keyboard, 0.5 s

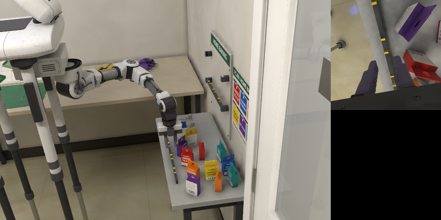R -40 988 1437, 0 100 0, 99 0 12, 30. Base. Camera 1093, -3 48 87, 100 7 0

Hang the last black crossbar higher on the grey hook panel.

> f63
